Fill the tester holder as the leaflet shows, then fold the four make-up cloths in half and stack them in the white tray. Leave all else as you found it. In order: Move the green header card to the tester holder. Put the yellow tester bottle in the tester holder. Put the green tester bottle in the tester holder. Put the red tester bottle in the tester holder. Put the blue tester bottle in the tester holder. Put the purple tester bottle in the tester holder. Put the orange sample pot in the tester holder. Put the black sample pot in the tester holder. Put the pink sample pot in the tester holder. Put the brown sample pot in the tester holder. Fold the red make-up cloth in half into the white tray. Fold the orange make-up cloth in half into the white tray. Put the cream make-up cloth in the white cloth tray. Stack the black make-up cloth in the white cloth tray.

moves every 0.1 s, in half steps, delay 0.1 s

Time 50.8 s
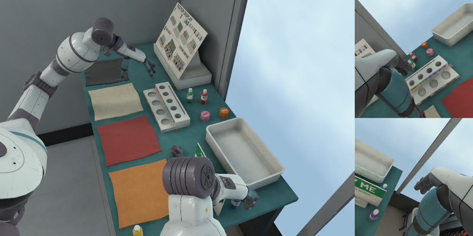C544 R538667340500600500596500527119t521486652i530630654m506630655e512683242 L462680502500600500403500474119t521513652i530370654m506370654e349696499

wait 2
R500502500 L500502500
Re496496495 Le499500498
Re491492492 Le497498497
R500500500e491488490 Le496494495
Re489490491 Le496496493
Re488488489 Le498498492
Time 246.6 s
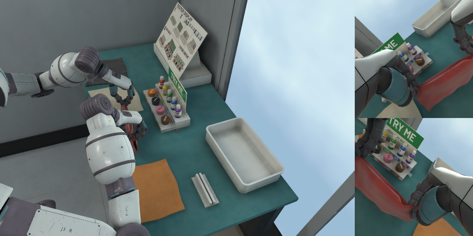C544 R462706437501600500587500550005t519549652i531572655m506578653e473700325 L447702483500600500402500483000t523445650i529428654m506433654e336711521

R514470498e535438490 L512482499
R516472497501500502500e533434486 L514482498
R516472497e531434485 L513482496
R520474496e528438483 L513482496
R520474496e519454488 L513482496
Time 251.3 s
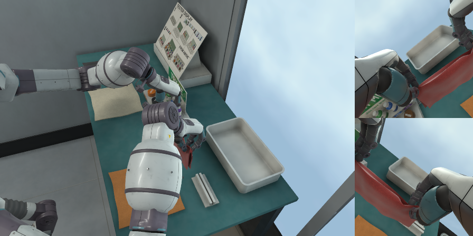C544 R520684405500600500586500551005t519549652i531572655m506577653e479668284 L501683450499600500402499478000t523445650i529428654m506433654e404690508

R562502490 L562496490
R562504492 L562496492
R562504492 L561498494
R561504494e504492507 L561498494
R561502494 L561496494
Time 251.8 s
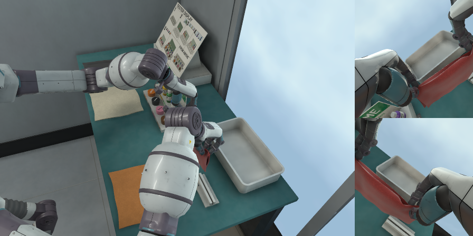C544 R536685403499600500586501551005t519549652i531572655m506577653e480668286 L517682448499600500402499478000t523445650i529428654m506433654e414686501

R563504494 L561496494
R563506494 L561498494e531478478
R562506496 L562498496
R560506499 L561500501
R559508503 L561502503
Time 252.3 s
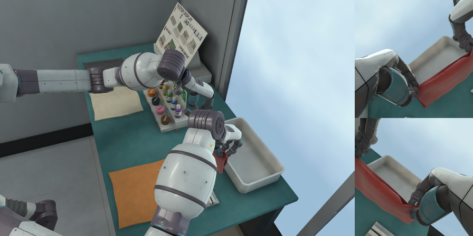C544 R553686402499600500586501551005t519549652i531572655m506577653e481667290 L535681447499600500402499478000t523445650i529428654m506433654e423680494

R561508507499500498500 L561504507
R560510511 L560506511
R558512514e513492536 L560510518
R556512521e513490538 L556514521
R552512520 L552512522
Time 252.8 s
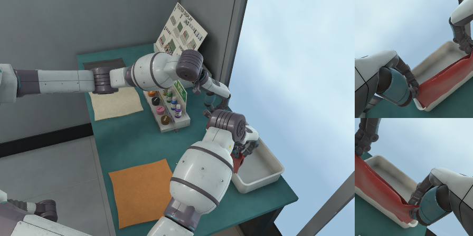C544 R567689404499600500586501551005t519549652i531572655m506577653e485665299 L549683449499600500402499478000t523445650i529428654m506433654e429676487

R546510520 L546510520
R536506514 L536508516
R526506511 L524506512
L512502507
hold
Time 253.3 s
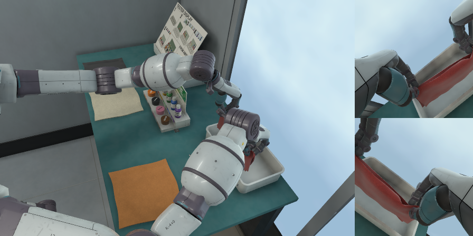C544 R577691408499600500586501551005t519549652i531572655m506577653e486665307 L558685453500600500402500478000t523445650i529428654m506433654e432673484

hold
R500500500
hold
hold
hold
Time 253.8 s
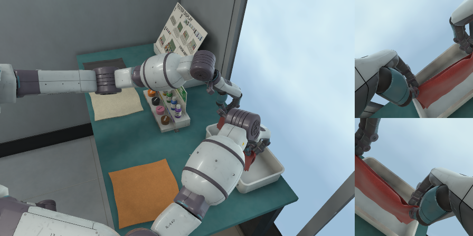C544 R577691408500600500586500551005t519549652i531572655m506577653e486665307 L559685453500600500402500478000t523445650i529428654m506433654e432673484

L500500500
hold
hold
hold
hold
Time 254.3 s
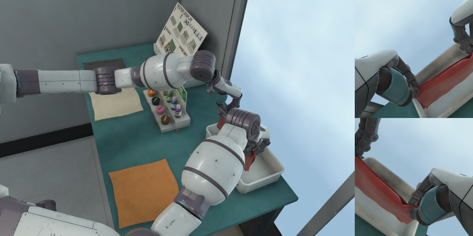C544 R577691408500600500586500551005t519549652i531572655m506577653e486665307 L559685453500600500402500478000t523445650i529428654m506433654e432673484

hold
hold
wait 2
R500504500 L500504500
R499508498 L498510499
R498514499 L498516499
